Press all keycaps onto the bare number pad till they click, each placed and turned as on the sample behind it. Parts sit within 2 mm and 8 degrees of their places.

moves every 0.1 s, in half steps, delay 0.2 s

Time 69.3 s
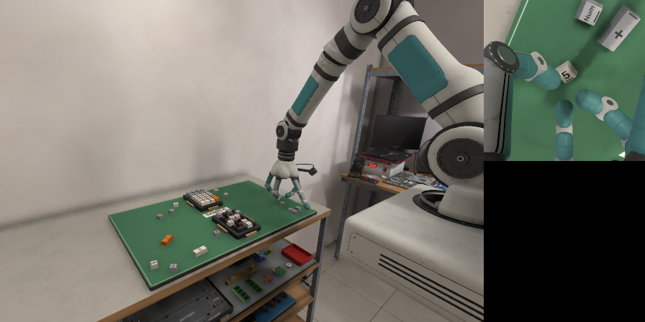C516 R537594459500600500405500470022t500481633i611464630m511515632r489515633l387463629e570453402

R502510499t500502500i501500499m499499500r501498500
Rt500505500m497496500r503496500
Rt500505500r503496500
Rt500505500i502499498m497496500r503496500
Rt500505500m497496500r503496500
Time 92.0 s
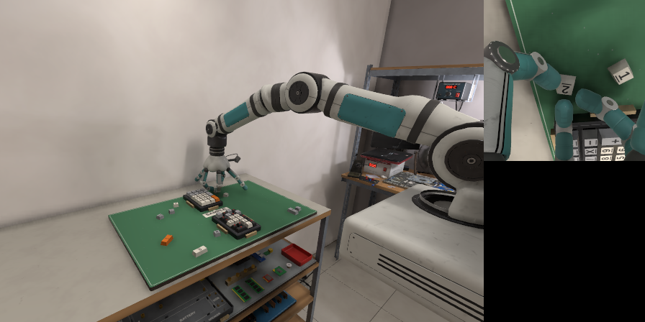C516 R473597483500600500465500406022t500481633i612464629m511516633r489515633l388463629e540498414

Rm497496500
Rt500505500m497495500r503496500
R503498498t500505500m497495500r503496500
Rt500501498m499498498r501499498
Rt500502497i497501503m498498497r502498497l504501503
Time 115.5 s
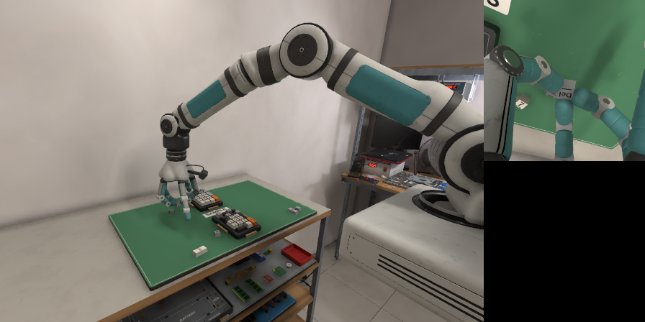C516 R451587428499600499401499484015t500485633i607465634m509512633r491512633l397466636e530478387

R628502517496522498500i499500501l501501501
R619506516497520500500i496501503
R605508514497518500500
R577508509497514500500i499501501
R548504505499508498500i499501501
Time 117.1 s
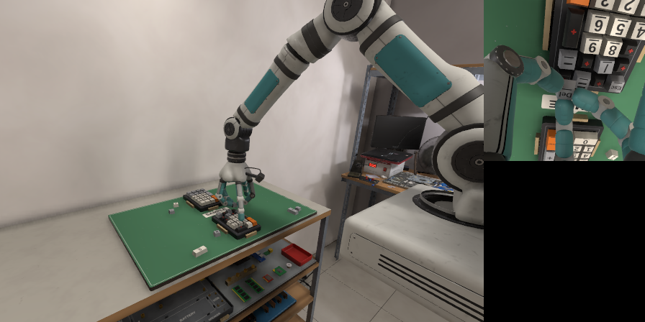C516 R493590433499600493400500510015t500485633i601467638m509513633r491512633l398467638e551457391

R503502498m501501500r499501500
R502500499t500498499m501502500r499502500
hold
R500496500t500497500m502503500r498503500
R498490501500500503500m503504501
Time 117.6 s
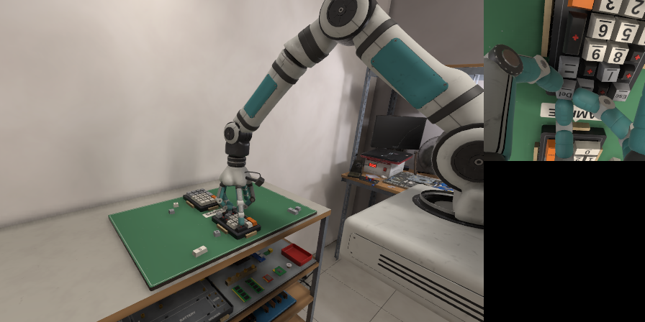C516 R493593433499600493400500510016t500484633i601467638m509513633r490513633l398467638e550459392

R490488500503500510500i503499498m502502500l497499498
R478490501507500520500i507498496m500501500l493498495
R478496501508500519500i509497494m499499500l492497494
R488504501i507498494l492497494
R498512501i504499496
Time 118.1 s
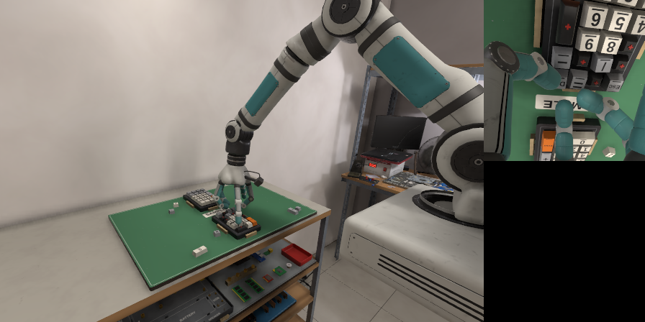C516 R490591433492600495401492509023t500481633i604466636m512516633r489516633l396466636e551457391

R501514502i503499497l497499497
R503514500i502499498
Ri502499498
Rt500497504i503499498
Rt500497505
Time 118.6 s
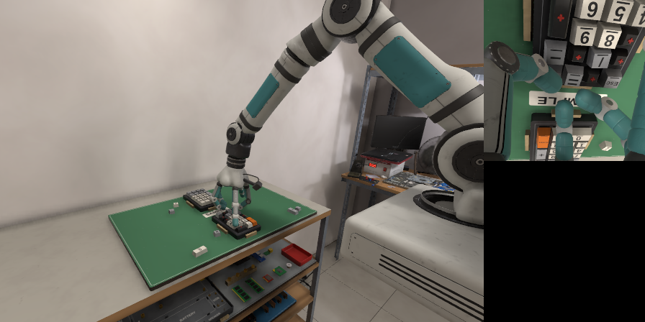C516 R488593434488599497401488509021t500483630i609464633m511515633r488516633l389464630e551457391

Rt500496506i504499496
R500500500i502499498
R500486500t500495507
R494482502
R486486505500496500500
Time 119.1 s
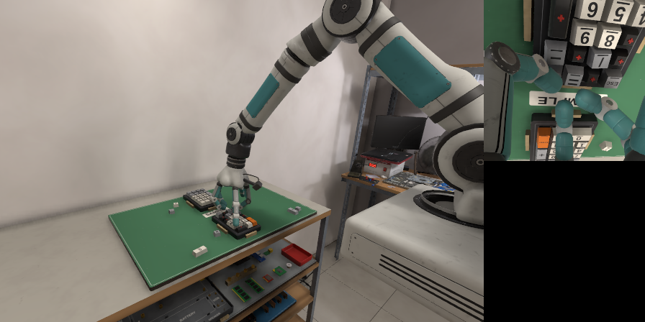C516 R488593434488599497401489510021t500483630i612464630m511515633r488516633l388463630e551457391

R466490512500488497500t500501498
R438490520502482496500t500502497l499500500
R417490525502478496500t500502497i501500500
R405490528503476493500
R403494529503474493500t500501499
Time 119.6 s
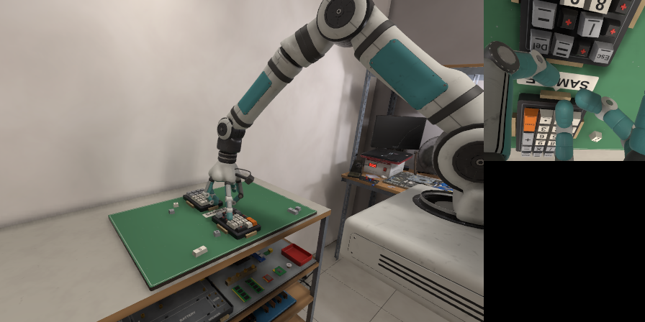C516 R479590436490599497400490502023t500480634i612463630m511515633r488516633l388463629e547461392

R405500528504476495500
R412502528505478497500
R421502524505480497500
R432504521505482497500
R447504515503486498500
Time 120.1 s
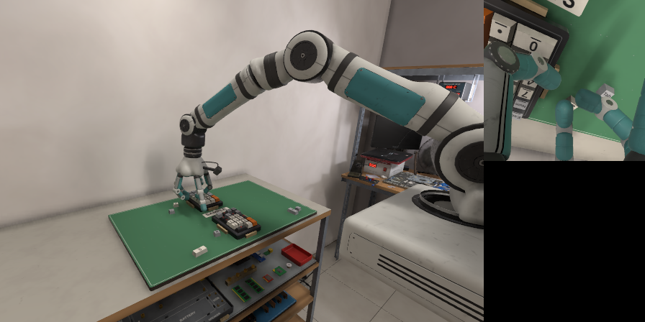C516 R453589444497600498402497479022t500481633i612463630m511515633r488516633l387463629e532482396

R465502510503490500500
R482498506501494502500
hold
R503498500
hold
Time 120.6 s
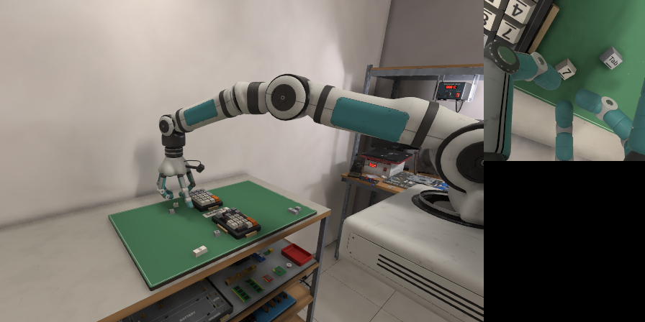C516 R441591448500600500405500467022t500481633i612464630m511515633r488516633l387463629e525501397

hold
hold
R503512498
R504524495
R504530495
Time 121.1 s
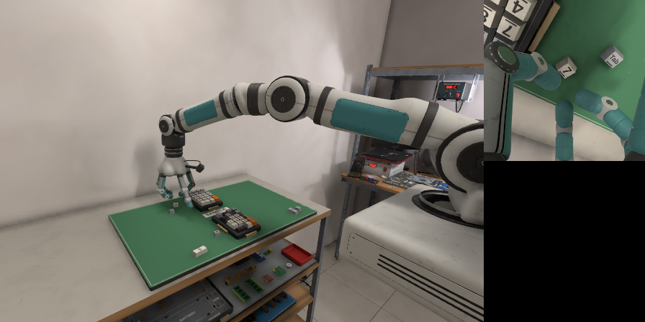C516 R440591448500600500406500467022t500481633i612464630m511515633r488516633l387463629e525501397

R505526497
R506520498
R504510499t500502500m499498500r501498500
R502504499t500505500m497495500r503495500
Rt500505500
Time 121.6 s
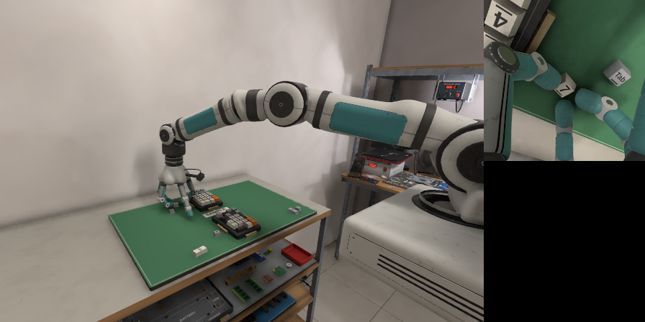C516 R441598447500600500406500467022t500481633i612464630m511515633r488516633l387463629e524504397

Rt500505500m497495500r504495500
Rt500501499m499499499r501499499
Rt500503497i500501500m498498497r502498497l502501502
R504496499i498501502l504501504
R504488499i497501503l505502505
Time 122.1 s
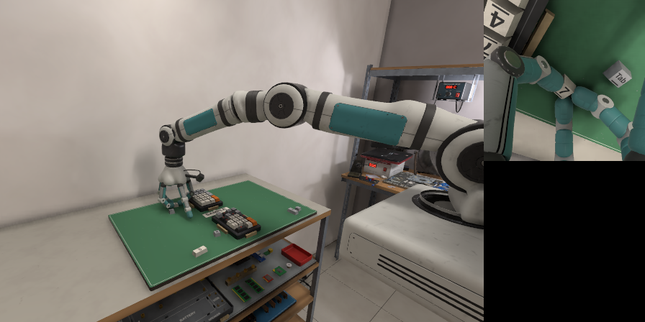C516 R440599447500600500406500467015t500485634i612464630m509512634r491512634l387463629e524505397

R504480499500502500500i497501502l505501504
R509464496500512500500
R517452490500524500500
R531454481500544500500t500502499i496501503
R542470473500564500500i495501504m499497498r502498499
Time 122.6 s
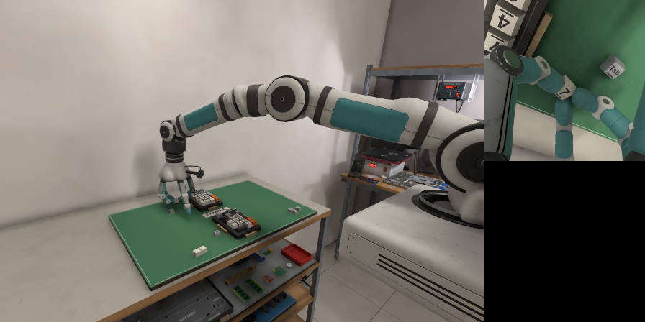C516 R441593447500600500404500473015t500485633i607466634m509513633r491512633l396466637e525501397

R550482470500578500500
R555488466500586500500
R556492465500590500500
R556492465500590500500
R555494466497588500500
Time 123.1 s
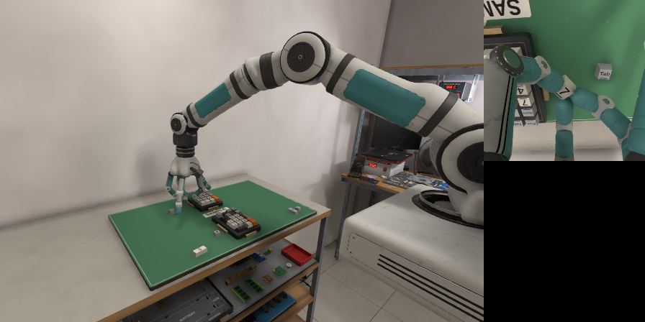C516 R453588439499600501408499539015t500485633i602467638m509512633r491512633l397466638e531480393

R555496466497588500500
R556498465500590500500
R556498465500590500500
R556500465500590500500
R555502466499590498500
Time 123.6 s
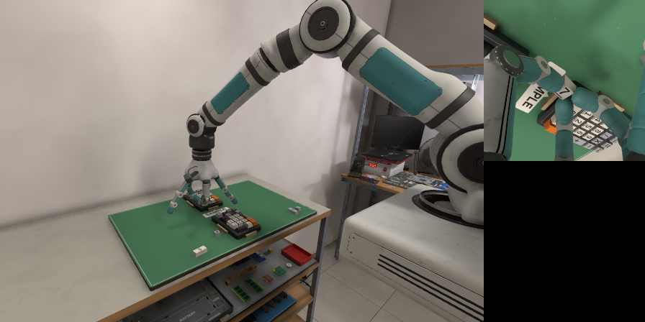C516 R468587430500600500469499595015t500485633i602467638m509512633r491512633l397466638e539466388

R555502466499588498500
R555504466500588500500
R551504469500582500500
R545504470498572501500
R534502478500552500500
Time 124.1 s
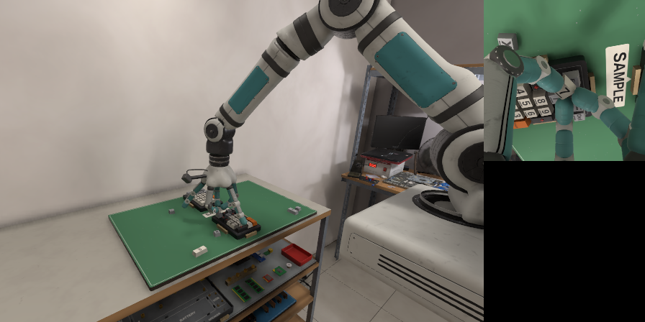C516 R482588421500600500550500587015t500485633i602467638m509512633r491512633l397466638e546457383

R522500487500532500500
R511500495500516500500
R504498499
hold
hold
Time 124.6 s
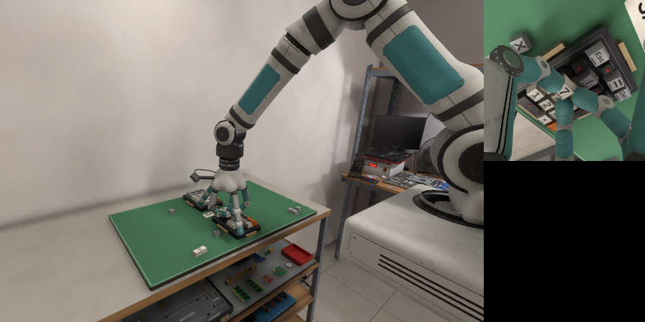C516 R488589417500600500577500564015t500485633i602467638m509512633r491512633l397466638e550453381

R502506499500506500500
R502514499500510500500m499498499r501498499l497499498
R503514500500508500500t500501500m500499500r500499500l499500499
R503510500t500499500m500501500r500501500l499500500
R504506499m501501500l501500501
Rt500498500r499501500
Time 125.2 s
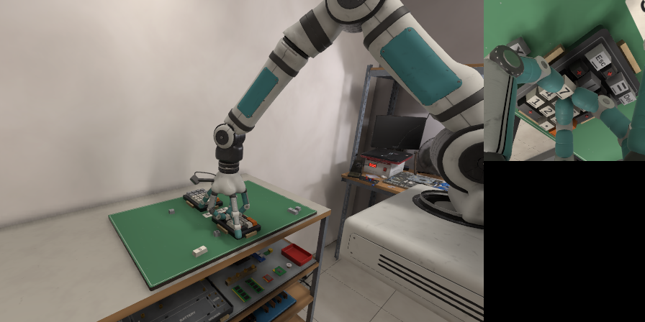C516 R488592417500600500580500560015t500485633i602467638m509512633r491512634l396466637e549454382

R502500499m501501500r499502500
R502498499t500497500m502503500r497503500
R503494500r497504500
R508488504502500496500r498503500
R517490510509500489500i505499496r499501500l495499496
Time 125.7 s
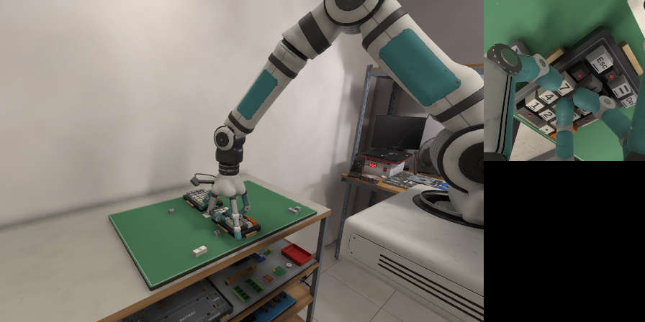C516 R488593417500600500580500560017t500483633i602467638m510513633r491514633l397466638e548455382

R521494512513500484500i508498494r500499500l493498494
R514502510509500489500i509497493
R508508504504500495500i507498494l494498494
R504512499l495499496
R504514499
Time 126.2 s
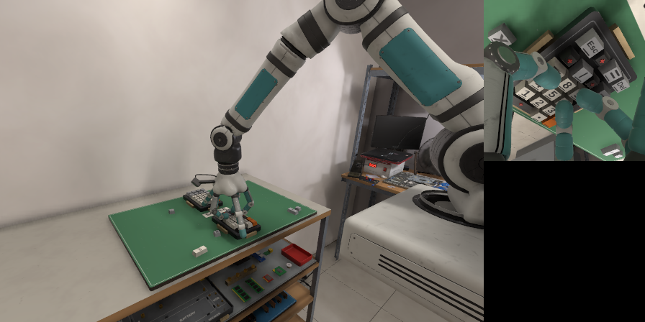C516 R491592419509599507580489559023t500481633i609465633m512516633r488516633l392465634e547455381

R504512499i503499497
R506510501
hold
Rt500497504
R506506501t500496505r501500500
R506494501
R504482502t500496505
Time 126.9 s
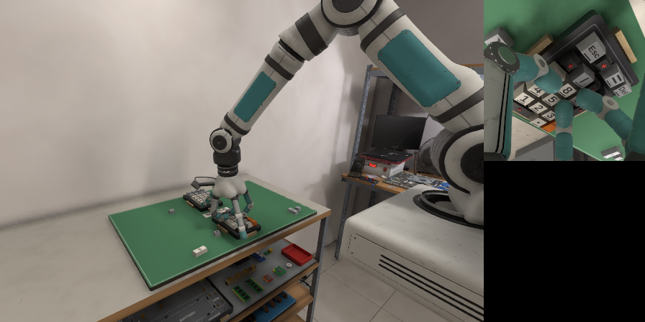C516 R491593419509599507580488560022t500483630i611464631m512516633r488515633l387464629e546456381

R491482504500496500500t500496504
R476486507498488501500t500499500
R449490514498478504500t500502498
R423490523496468505500m499500499
R406492530495460503500t500502498
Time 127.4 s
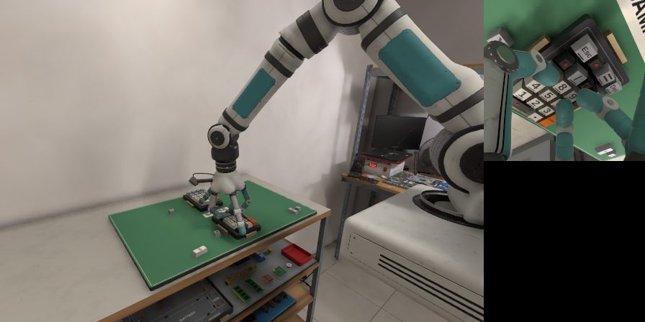C516 R489590420509599507577489563024t500478635i611464631m512516633r489516633l387464629e547456381

R397492531493458505500
R395496532495458506500
R397500531495456506500
R403506529493458505500
R414508527495464503500
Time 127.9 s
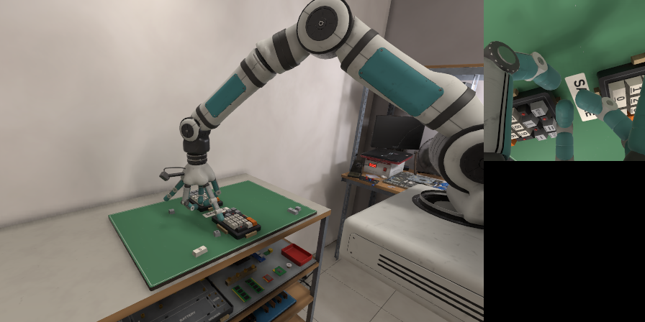C516 R463589428503600504550495586022t500481633i611464631m511516632r489515633l387464629e536469386

R439506521498476504500
R465500513498486504500
R486498505500492503500
hold
hold
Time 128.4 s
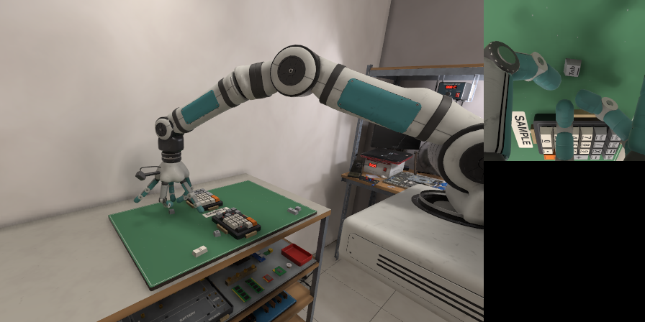C516 R442591434501600500524500597022t500481633i611464631m511516632r489515633l387464629e526488390

hold
R500510503
R497524502
R498532501
R500528500
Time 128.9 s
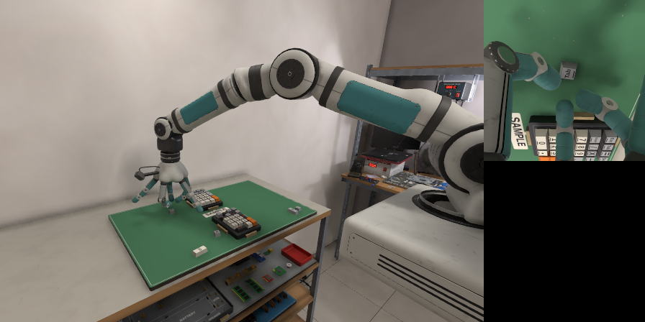C516 R441591434500600500522500597022t500481633i611464631m511516632r489515633l387464629e525489391

R500518500
R503510500t500502500i501499498m500499500r501498500
R504504499t500505500m498496500r503495500
hold
Rt500505500m497496500r503495499
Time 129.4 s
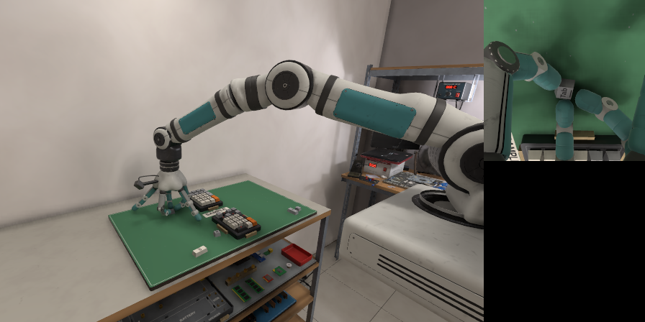C516 R440598434500600500523500597022t500481633i611464631m511516632r489515633l387464629e524494391

Rt500501500m497496500r502497499
Rt500502499i504499497m499499499r502498498
Rt500502497i501500499l503501502
R502492499i500501500l504501504
R504480499i498501502m499499498l505501504
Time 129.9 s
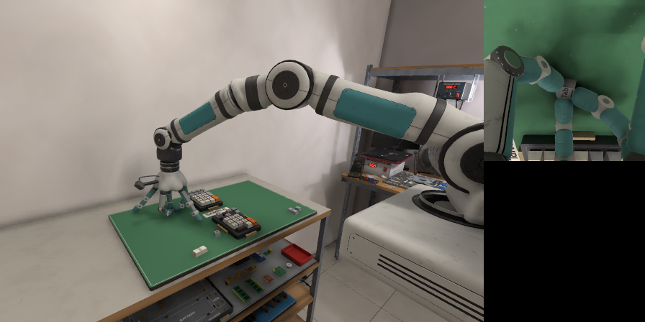C516 R441598435500600500523500597014t500485634i609464633m509512634r491512634l387464629e524494391

R509462499498490501500t500502499i495502504l506502505
R515452497500476500500
R525456497500452500500i497501502r501498498l505502504
R535470495500432500500i497501502l504501503
R543482494500418500500
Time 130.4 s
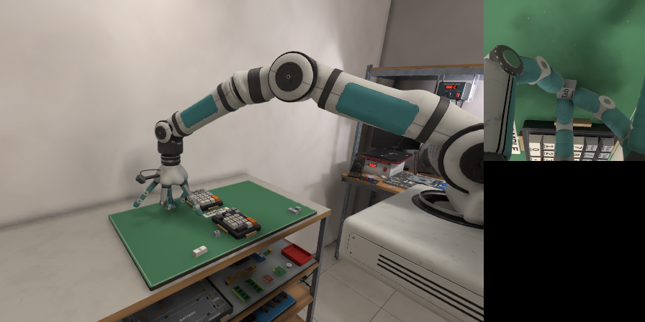C516 R441593434499600500517500599015t500485633i607465634m510513633r492512633l393465635e526489391

R544490493500410500500i497501502
R546494492499406498500
R546494492499406498500
R546494492500406500500
R547496494500406500500
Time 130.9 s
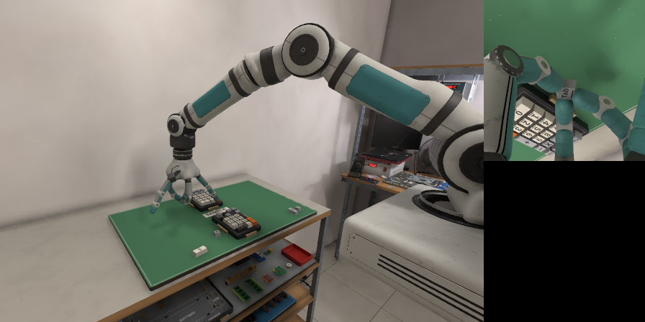C516 R452588433500600500441500581015t500485633i602467638m509513632r491512633l398467638e532477389

R547496494502406499500
R546498492502406499500
R546498492500406500500
R547500494500408500500
R547500494500408500500
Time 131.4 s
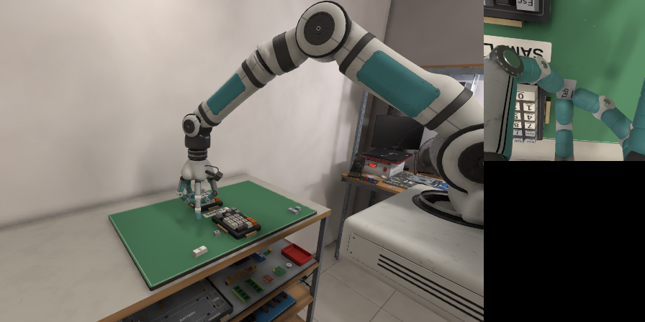C516 R464587431500600500400500505015t500485633i602467638m509513632r491512633l398467638e538467388

R546500492499406498500
R546502492499406498500
R546502492500408500500
R544502493500414500500
R540502494502422499500
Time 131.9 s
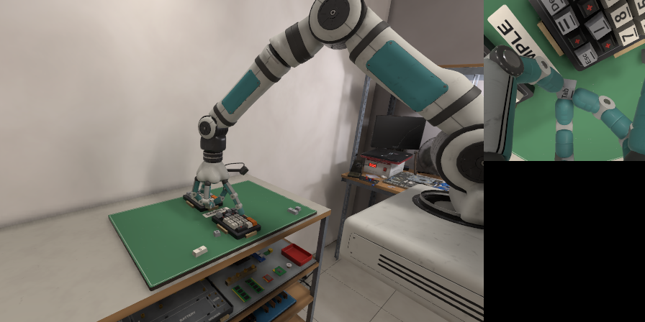C516 R476588429500600499433500426015t500485633i602467638m509513632r491512633l398467638e544461387

R528502498500444500500
R518500497500466500500
R509498499500484500500
hold
hold
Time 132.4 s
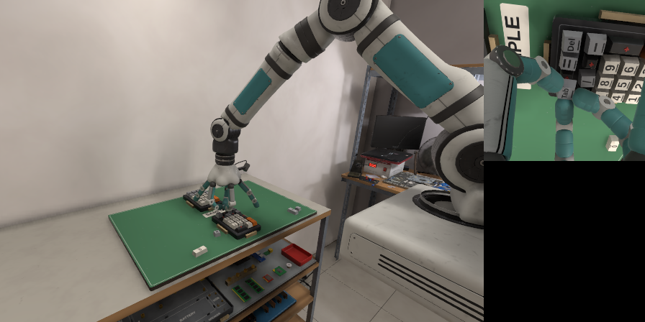C516 R485589428500600500488500401015t500485633i602467638m509513632r491512633l398467638e548457387

hold
R502506499
R502514499r501499499
R502516499t500501500m500499500r500499500
R503512500t500499500m500501500r500501500
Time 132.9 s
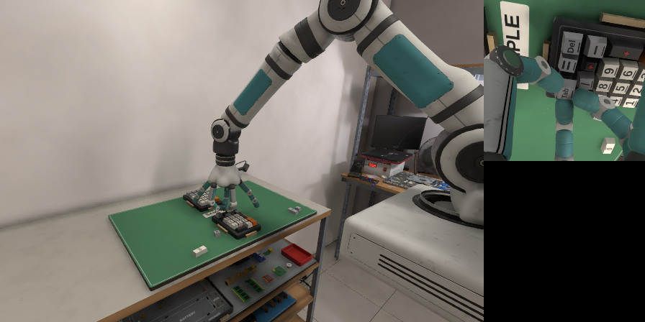C516 R485590427500600500490500400015t500485633i602467638m509513632r491512633l398467638e547457387

R503506500m501501500
R503500500501498502500t500498500r499501500
Rt500498500m501501500r499502500
R503498498500500500500t500497500m502502500r498503500
R502494496497500500500m501501500
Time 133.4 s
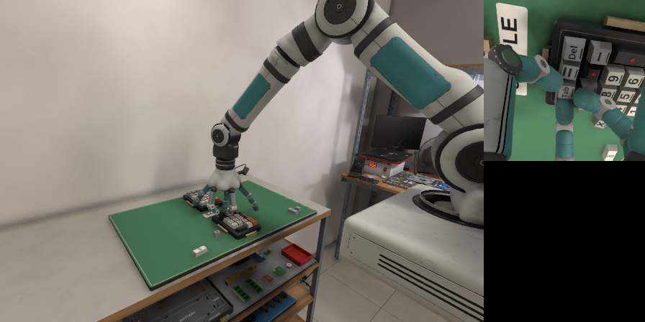C516 R485593428500600500491500400017t500484633i602467638m510514632r491512633l398467638e546459387

R501488492494500502500i502499499r498502500l498499499
R502488482487500502500i506498496r499501500l495498496
R502494472480500502500i508497494l493498494
R501504480484500502500i507498494
R503510493i505498495l496499497
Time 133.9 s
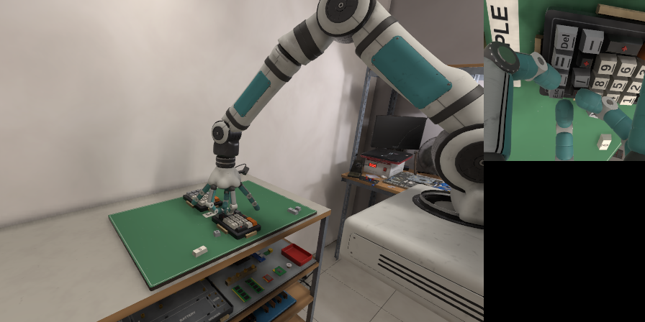C516 R485591424499600493491493401022t500481633i606466635m511515632r489515633l395465636e547458387

R504512499
R504514499
R503512498l496499497
Rt500497503l496499497
Rt500497504l496499496
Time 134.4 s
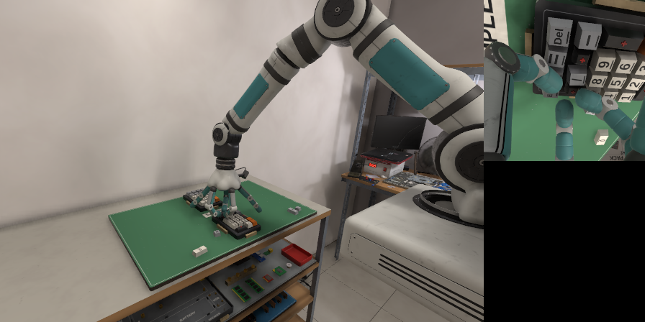C516 R484593423499599488491488401020t500483630i612463630m511515632r489515633l392465634e546460389

Rt500496505
R505506497l497499497
R505494497t500496506
R505482497497502500500t500495506
R511484502500512500500
R523488508500524500500t500499500
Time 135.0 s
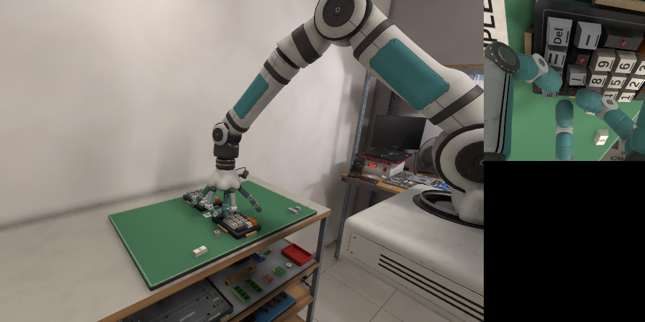C516 R484593423499599488491488401021t500483631i612463629m511515632r489515633l390464632e546459389

R543492516502546499500t500502497m500501500
R558492523503566500500
R569490525504580499500t500502498i501500500
R576490527503588498500
R577492529502590496500
